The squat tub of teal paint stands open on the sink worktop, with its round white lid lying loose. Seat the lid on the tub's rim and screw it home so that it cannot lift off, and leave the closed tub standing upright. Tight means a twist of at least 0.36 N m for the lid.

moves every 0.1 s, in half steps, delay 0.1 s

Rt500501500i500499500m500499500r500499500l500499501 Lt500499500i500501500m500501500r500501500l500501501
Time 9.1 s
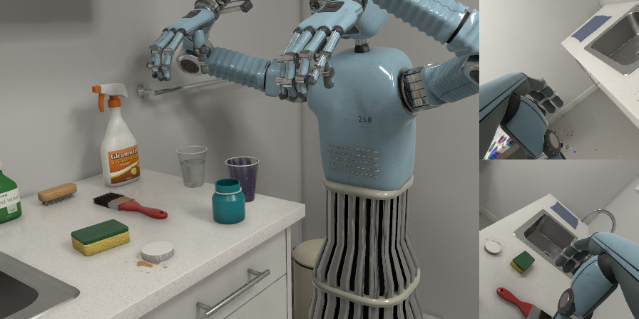C516 R466529547500600500439500421108t516523626i525655627m507655627r489656622l472656603e465527634 L528529466500600500561500579108t516477626i525345627m506345627r489344622l472344603e615523483

R500508489500496500500t500508502i500489500m500490500r500490500l501493503 L499508504503500506500t500492502i500512500m500512500r500512500l500507503
R498520470500490500500t500509502l500493503 L496520510507502513500t500490502i500512500l500509503
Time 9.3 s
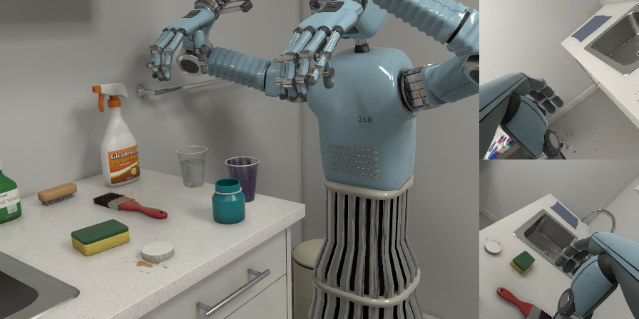C516 R466530546500600500439500420108t516525627i525651628m507652627r489652623l472653605e464527634 L527530467498600501561500579108t516475627i525349628m506349627r489348623l472347605e615524483

R496534446500482500500t500505502i500495500m500495500r500495500l500495501 L492534514513504518500t500490500i500505500m500505500r500505500l500506501
R496546427500476500500t500502501i500499500m500498500r500498500 L488548521518506525500t500494500i500499500m500499500r500503500l500503499
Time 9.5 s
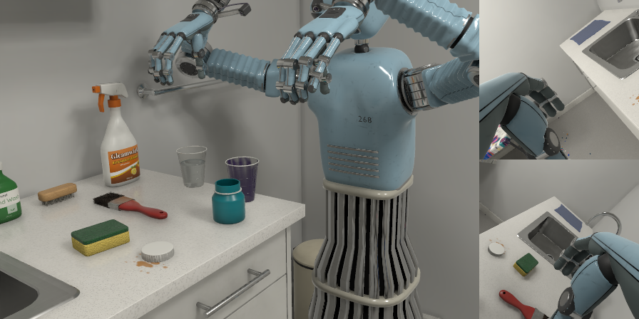C516 R465535538500600500447500415099t516530629i525646627m506646627r489647622l472648606e463529631 L526535469489599507563501578095t516466628i525355627m506355627r489354622l472353606e618527482

R494552420500472500500t500503498 L486554526519506529500t500495501i500503501m500501500
R494554417499472501500t500503500i500498500m500499500 L486556526521506531500t500498498i500503500m500503500
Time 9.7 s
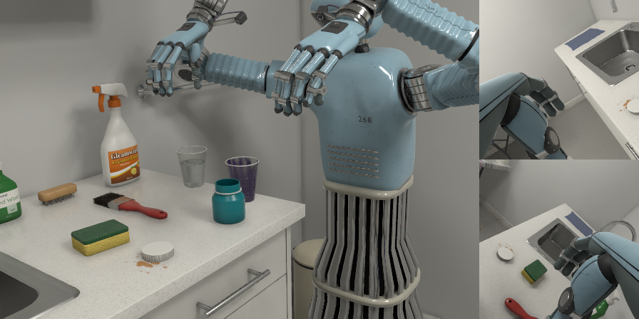C516 R465540529500600501456501410098t516531628i525645627m506645627r489646622l472648606e461534625 L523541472478597515564503576093t516465629i525357628m506355627r489357622l472355606e623533482

R494554417497472500500t500505501i500497501m500499501 L485556524521506531500t500497500i500503500m500502500
R494554417497472500500t500501499i500499500m500499500 L485556524521504531500t500491500i500507501m500504500
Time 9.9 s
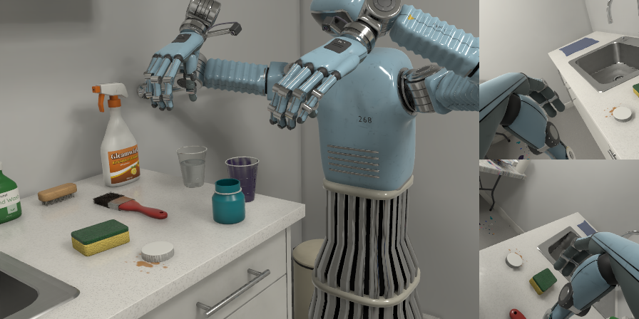C516 R464546520500600500466501406093t516535629i525643628m506645628r489646622l472648606e460538619 L521547475468592522566505575089t516463628i525358628m506357627r489357622l472355606e627540482

R494556417499472501500t500500498i500501500 L486556526519504529500t500500499i500502500m500501500
R494554417499472501500 L486556526519506529500t500496500i500504501m500503501
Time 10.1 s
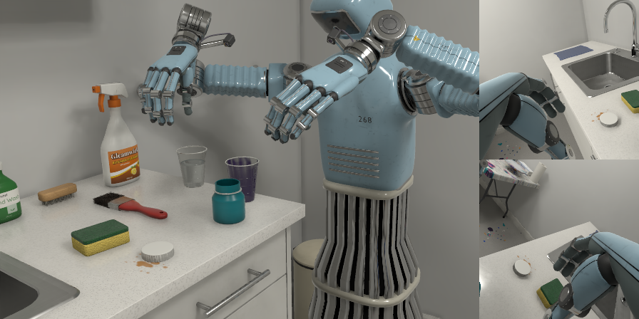C516 R463552511500600501477501403095t516533627i525644628m506644627r489646622l472648606e460543613 L519553479458586529566507575085t516461628i525361628m506358627r489357622l472355606e632546482

R494554417497472500500t500500499m500501500 L485558524521506531500t500505499i500496499m500499500
R494554417497472500500 L485558524521506531500t500503499
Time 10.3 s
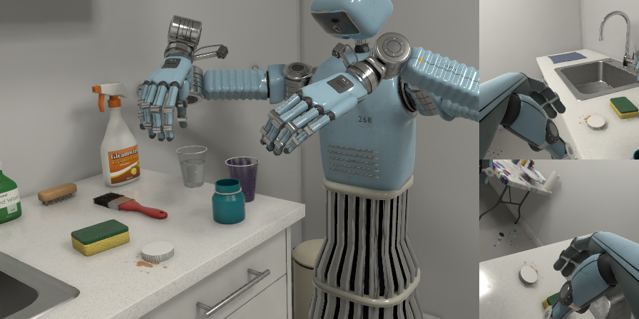C516 R462558502500600500487500401095t516533627i525645628m506645627r489646622l472648606e460547606 L517559482449578537567509574086t516462628i525360628m506359628r489357622l472355606e635554484

R494556417499472501500 L485558527521506531500e529574519
R494554417499472501500 L485558527521506531500e522580524
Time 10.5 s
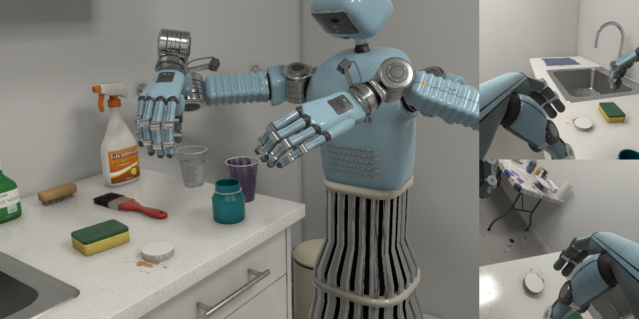C516 R462563495500600501496501400095t516533627i525645628m506645627r489646622l472648606e462551599 L515564484443571542567511573089t516464627i525358627m506358627r489357622l472355606e638562486

R494554417499474501500 L484560526519506532500e513590529
R492552415497474500500 L484560526518506531500e508598535
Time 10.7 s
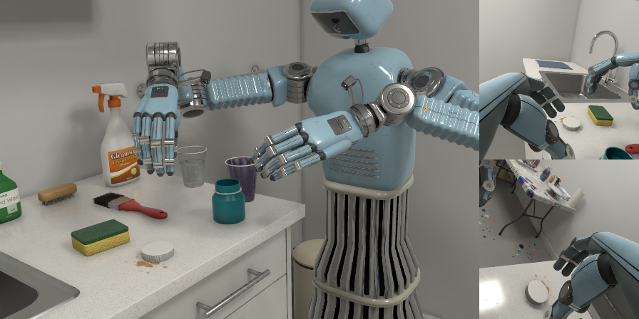C516 R461569486500600501506501400095t516533627i525645628m506645627r489646622l472648606e464553590 L513570487437561548568514572090t516464627i525358627m506358627r489357622l472355606e640572489

R494550422497472500500 L485556524519506529500e502596541
R494542434499472501500 L486548520522504529500e501588545
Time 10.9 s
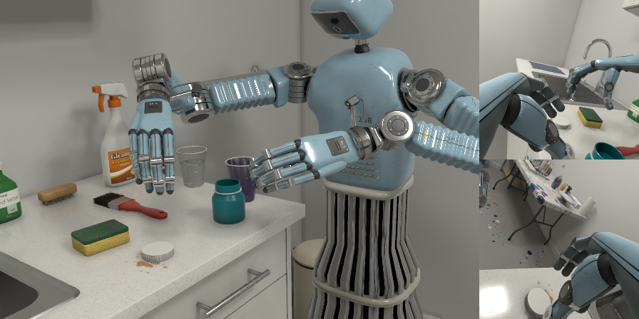C516 R460575477501600501517500401095t516533627i525645628m506645627r489646622l472648606e468554581 L511575490432550554568516572090t516464627i525358627m506358627r489357622l472355606e641582493

R497532448499478501500 L489538517518504525500
R499522460499486501500 L493528513512502517500
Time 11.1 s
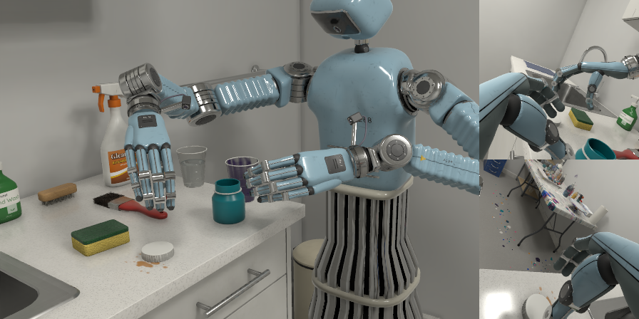C516 R460579471501600501526501403095t516533627i525645628m506645627r489646622l472648606e473553572 L510579492428539558567518572090t516464627i525358627m506358627r489357622l472355606e641590498

R498512476499492501500 L497516509506500508500
L499506504
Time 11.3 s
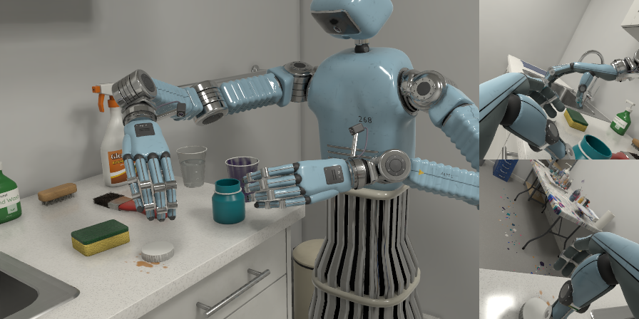C516 R460581468500600501530500405095t516533627i525645628m506645627r489646622l472648606e477551567 L510581493427534559566519572090t516464627i525358627m506358627r489357622l472355606e640594500

hold
R499500501
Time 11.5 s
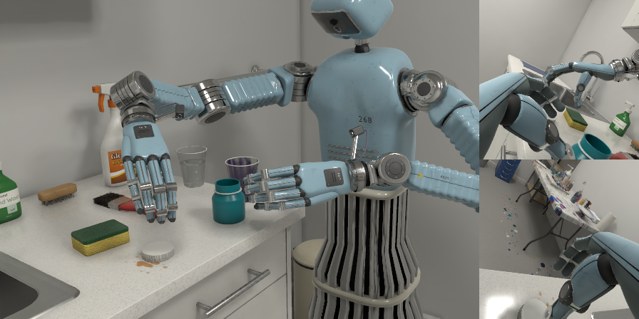C516 R460580468500600500529500404095t516533627i525645628m506645627r489646622l472648606e477551567 L509581493427534559566519572090t516464627i525358627m506358627r489357622l472355606e640594500

hold
hold
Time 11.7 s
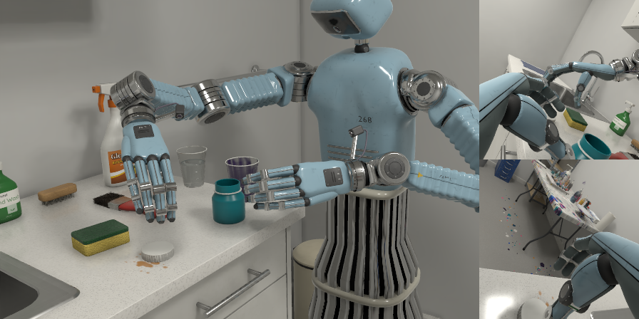C516 R460581468500600500529500404095t516533627i525645628m506645627r489646622l472648606e477551567 L509581493427534559567518572090t516464627i525358627m506358627r489357622l472355606e640594500

R493516499 L487510507
R486536497 L473522513500502500500
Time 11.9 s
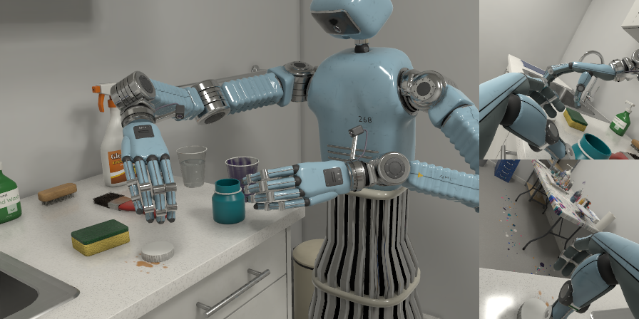C516 R459582468500600500529500404095t516533627i525645628m506645627r489646622l472648606e477552567 L508582494427534559567519572090t516464627i525358627m506358627r489357622l472355606e639595501

R484550496 L459534519
R486554497 L454540525
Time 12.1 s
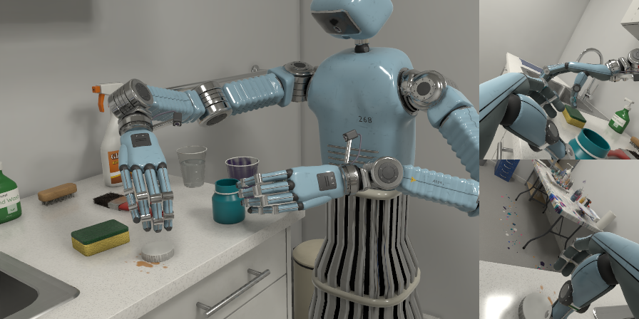C516 R457589467500600500529500404095t516533627i525645628m506645627r489646622l472648606e478553566 L503587496427534560567518572090t516464627i525358627m506358627r489357622l472355606e635598502

R490556499 L450540532
R496554499 L448536534
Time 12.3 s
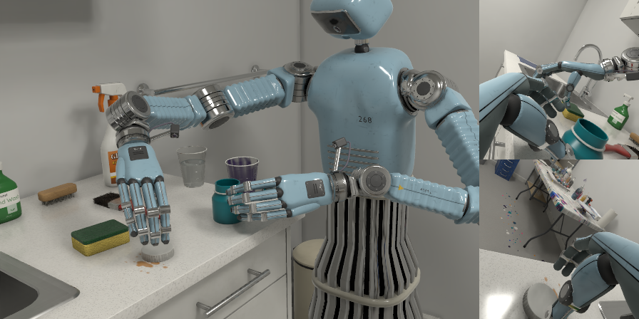C516 R456594467500600500529500404095t516533627i525645628m506645627r489646622l472648606e479555565 L498590499427534560567519572090t516464627i525358627m506358627r489357622l472355606e629604505

R500542500 L457526531
R501528501 L465516528
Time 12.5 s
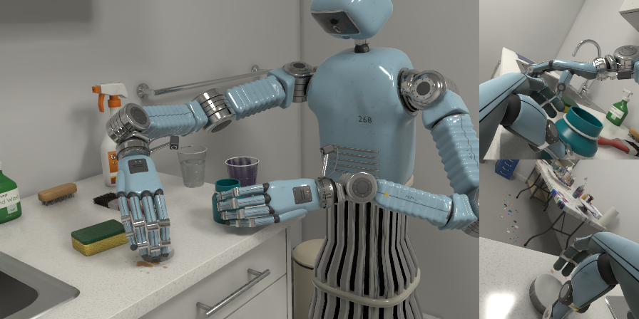C516 R456600467500600500529500404095t516533627i525645628m506645627r489646622l472648606e480558565 L492594503427534560567518572090t516464627i525358627m506358627r489357622l472355606e624608508

R500512500 L475510520
L483506515
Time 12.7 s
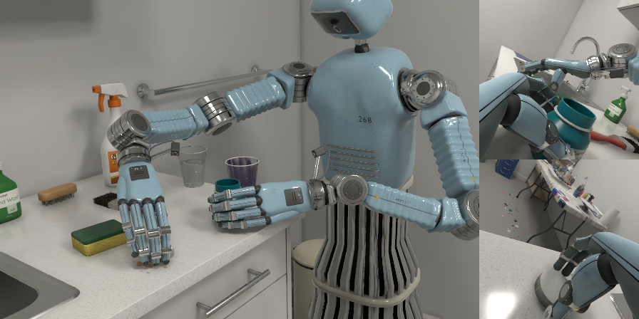C516 R456601467500600500529500404095t516533627i525645628m506645627r489646622l472648606e480558564 L490595505427534560567518572090t516464627i525358627m506358627r489357622l472355606e620610510

L493504507
R501498501
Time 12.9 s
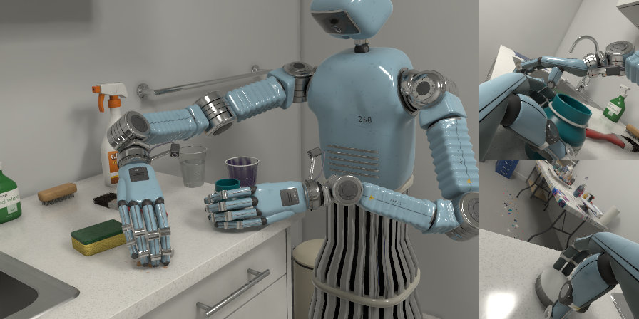C516 R456601467500600500529500404095t516533627i525645628m506645627r489646622l472648606e480558564 L489595506427534559567518572090t516464627i525358627m506358627r489357622l472355606e619611511

hold
L500498500
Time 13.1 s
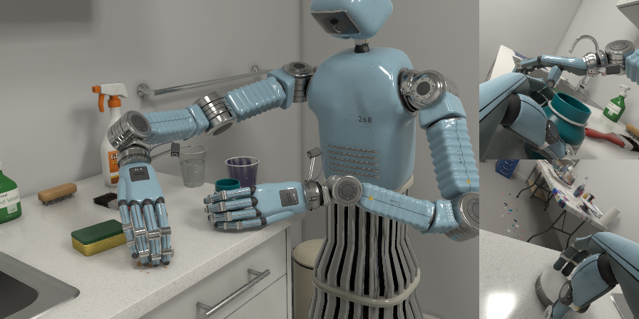C516 R456600467500600500529500404095t516533627i525645628m506645627r489646622l472648606e480558564 L489595506427534559567518572090t516464627i525358627m506358627r489357622l472355606e619611511

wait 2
Rt499510501i500491502m500488501r500489502
Rt497513502
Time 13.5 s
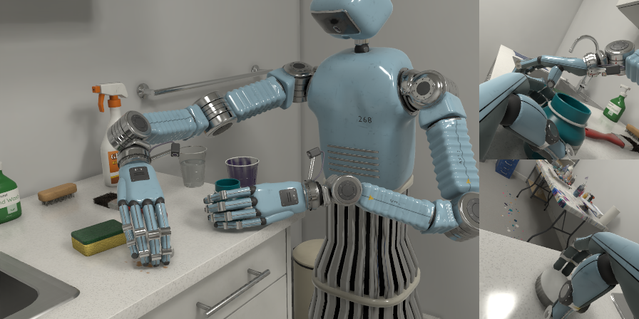C516 R456600467500600500529500404095t516533627i525644628m506645628r489645623l472648606e480558564 L489595506427534559567518572090t516464627i525358627m506358627r489357622l472355606e619611511

Rt498518502i500492501m500489501r500491501
Rt500518501i501493500m500494499r500495499
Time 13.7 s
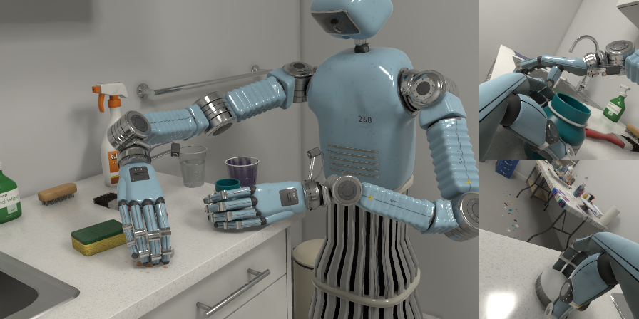C516 R456600467500600500529500404072t514546629i525637629m506633628r489635624l472648606e480558564 L489595506427534559567518572090t516464627i525358627m506358627r489357622l472355606e619611511

Rt501517500i501493500m500496499r500496499
Rt502515499i501493500r500496499
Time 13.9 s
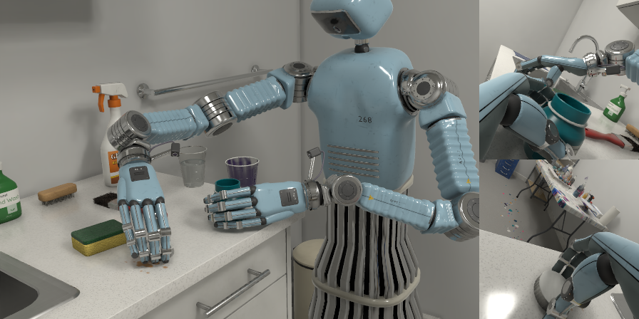C516 R456600467500600500529500404060t514555629i525633629m506631628r489633623l472648606e480558564 L489595506427534559567518572090t516464627i525358627m506358627r489357622l472355606e619611511

Rt502514498i500495499
Rt502516498i499496499m500496499
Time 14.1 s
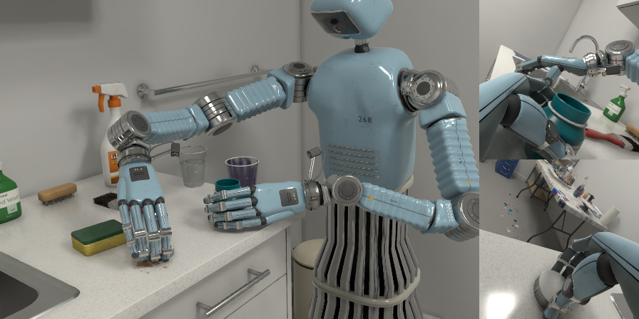C516 R456600467500600500529500404054t515562628i526632629m506632627r489630623l472648606e480558564 L489595506427534559567518572090t516464627i525358627m506358627r489357622l472355606e619611511

Rt502518497i498496499m500493499
Rt502518497i497493499m500490499
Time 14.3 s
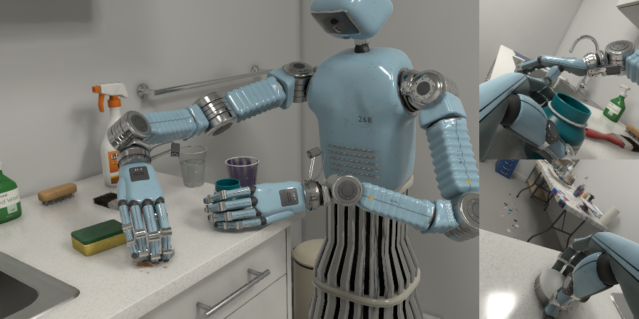C516 R456600467500600500529500404053t516564628i526634628m506633627r489630623l472648606e480558564 L489595506427534559567518572090t516464627i525358627m506358627r489357622l472355606e619611511

Rt502517497i496490501
Rt501516497i497489501m501489500
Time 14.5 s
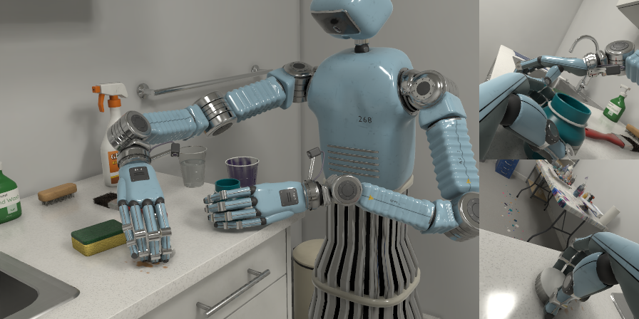C516 R456600467500600500529500404052t516566628i524635627m506634627r489630623l472648606e480558564 L489595506427534559567518572090t516464627i525358627m506358627r489357622l472355606e619611511

R501496501 Lt500494501i500506500m500506500r500506500l500506500
R504478504500496500500 Lt500488501i500512500m500512500r500512500l500513500
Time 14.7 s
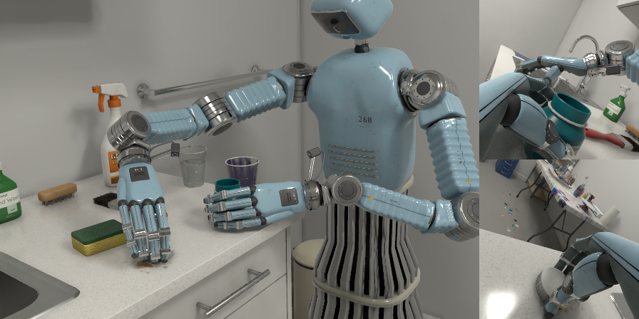C516 R456600467500600500529500404052t516566628i524636627m506635627r489630623l472648606e480559565 L489595506427534559567518572087t516463627i525359627m506359627r489359622l473357606e619611511

R509454508501492501500 Lt500488501i500512500m500512500r500512500l500512500
R512428511503488503500 L501498501t500501500i500504500m500505500r500506500l500506500
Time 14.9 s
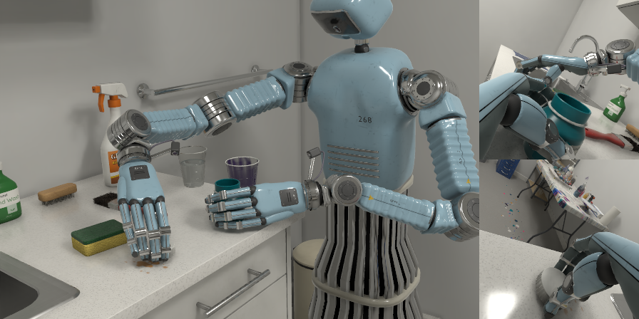C516 R457596468500600501532501405052t516566628i524636627m506635627r489630623l472648606e479556565 L489595506427534559567518572073t516456628i525366627m506367627r489368622l473367606e619611511

R515414517504484504500 Lt500497501i500503501m500499500l500499500
R520410522504484504500 Lt501489501i499508501m500502500r500502500l500499500
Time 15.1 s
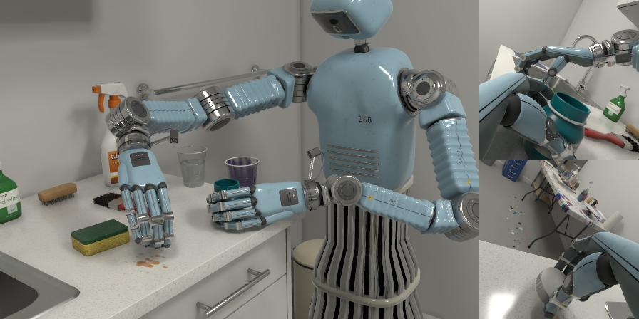C516 R458589469498600502536502407052t516567628i524636627m506635627r489630623l472648606e479551564 L489595506427534559567518572074t516458628i525367627m506367627r489369622l473368606e619611511

R528414529503484503500 Lt501482501i499511501m500503500r500503500l500499500
R536430543503482503500e472484535 Lm500505500
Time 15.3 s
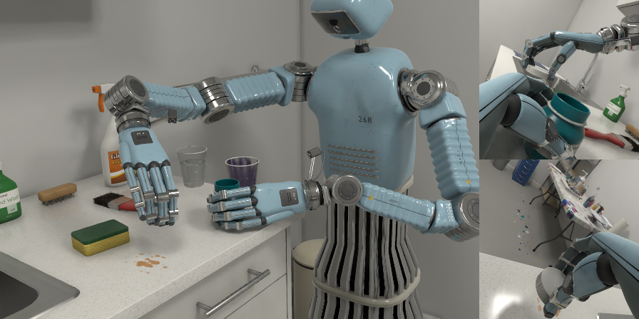C516 R460579472496600503542504409052t516567628i524636627m506635627r489630623l472648606e478547566 L489595506427534559567518572071t516454628i525367628m506367627r489369622l473367606e619611511

R548450557506482503500e463500550 Lt500485500i499515500m500508500r500504500l500503500
R557474568506484503500 L500494500
